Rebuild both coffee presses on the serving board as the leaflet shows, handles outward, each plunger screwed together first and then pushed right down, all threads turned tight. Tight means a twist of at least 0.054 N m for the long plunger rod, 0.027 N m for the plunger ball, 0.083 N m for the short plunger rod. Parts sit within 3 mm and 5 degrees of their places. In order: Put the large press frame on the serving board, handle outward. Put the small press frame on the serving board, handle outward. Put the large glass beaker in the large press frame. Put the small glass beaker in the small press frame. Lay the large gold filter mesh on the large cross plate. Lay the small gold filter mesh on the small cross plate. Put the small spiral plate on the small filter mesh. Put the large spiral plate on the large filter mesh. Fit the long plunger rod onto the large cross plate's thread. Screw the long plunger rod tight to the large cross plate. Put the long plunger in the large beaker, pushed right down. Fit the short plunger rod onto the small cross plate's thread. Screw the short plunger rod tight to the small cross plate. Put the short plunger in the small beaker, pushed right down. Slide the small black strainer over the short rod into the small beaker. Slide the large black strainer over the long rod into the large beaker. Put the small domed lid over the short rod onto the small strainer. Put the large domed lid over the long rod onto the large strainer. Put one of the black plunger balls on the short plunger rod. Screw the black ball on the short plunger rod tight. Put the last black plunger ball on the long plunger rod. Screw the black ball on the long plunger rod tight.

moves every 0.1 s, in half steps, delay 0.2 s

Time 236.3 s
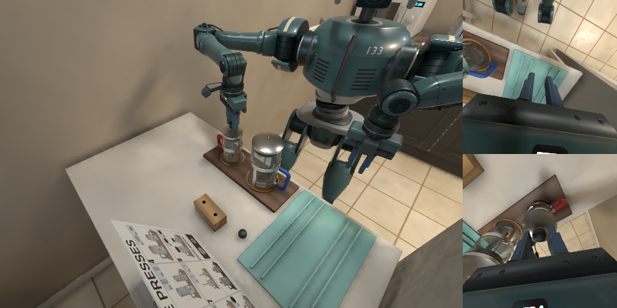C543 R502611407501600501448500585037e475557476 L585607350501600500580499440022e652524331

R500500500499378498500
R500502500499378498500
R500500500500378500500
R500500500500376500500e500494500
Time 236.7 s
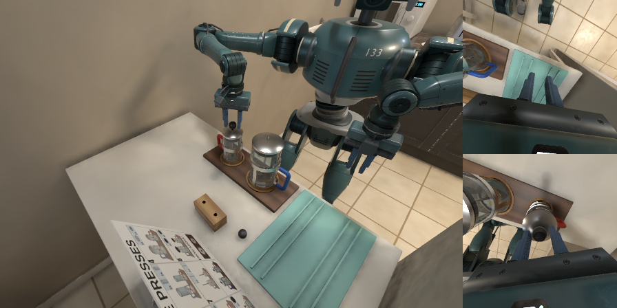C543 R502611407501600501401501513037e475557477 L586607350501600500580499440022e653525331

R500500500500376500500
R500500500500378500500
R500500500500378500500
R500500500500378500500
